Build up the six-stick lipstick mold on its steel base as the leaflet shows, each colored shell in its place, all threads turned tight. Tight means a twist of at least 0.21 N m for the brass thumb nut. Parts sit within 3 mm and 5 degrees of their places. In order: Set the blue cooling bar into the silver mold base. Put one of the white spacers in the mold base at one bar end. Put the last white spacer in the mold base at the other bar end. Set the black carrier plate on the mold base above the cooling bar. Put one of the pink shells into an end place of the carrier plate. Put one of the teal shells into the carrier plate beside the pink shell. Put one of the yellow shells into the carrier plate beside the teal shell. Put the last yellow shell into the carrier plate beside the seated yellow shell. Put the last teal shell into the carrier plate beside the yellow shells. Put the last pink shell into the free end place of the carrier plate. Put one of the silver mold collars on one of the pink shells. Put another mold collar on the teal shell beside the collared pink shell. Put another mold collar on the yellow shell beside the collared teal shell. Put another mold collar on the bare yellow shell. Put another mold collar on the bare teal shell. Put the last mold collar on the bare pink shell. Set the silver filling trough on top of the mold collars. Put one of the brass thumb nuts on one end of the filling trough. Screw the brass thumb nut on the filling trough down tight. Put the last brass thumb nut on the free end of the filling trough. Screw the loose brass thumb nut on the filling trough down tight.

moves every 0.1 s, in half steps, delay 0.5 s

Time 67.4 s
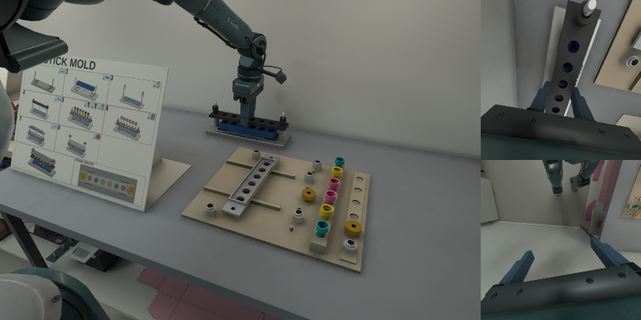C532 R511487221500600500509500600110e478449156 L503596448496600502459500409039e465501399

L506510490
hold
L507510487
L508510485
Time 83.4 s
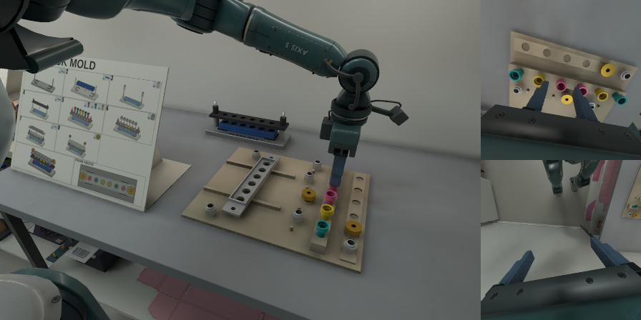C532 R511487221500600500509500600110e478450156 L547592373500600499463499407047e479512394

L499510498
L499508498
L500504500
hold
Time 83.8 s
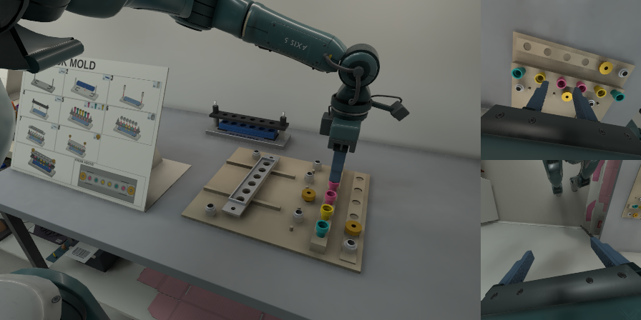C532 R511487221500600500509500600110e478450156 L547589373500600499461499408047e478511394

hold
hold
L500514500
L500526500
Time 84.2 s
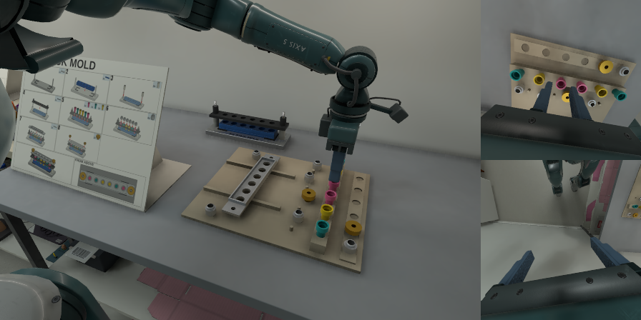C532 R511487221500600500509500600110e478450156 L547591373500600499459499409033e478511394

L500530500
L500522500
hold
L500504500
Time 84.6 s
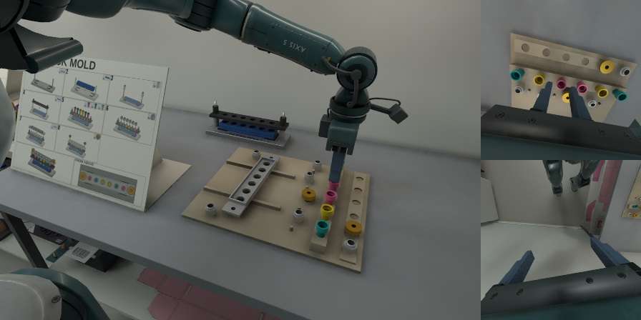C532 R511487221500600500509500600110e478450156 L547591373500600499459499409033e478512394

hold
hold
L500500500501500502483
hold
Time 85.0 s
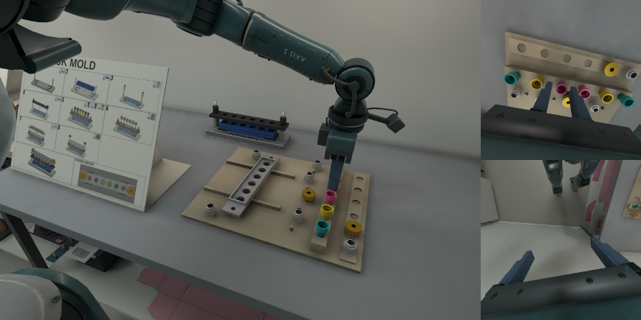C532 R511487221500600500509500600110e478450156 L547596373500600499459499409033e479514393

L500500500500500500500
hold
hold
hold
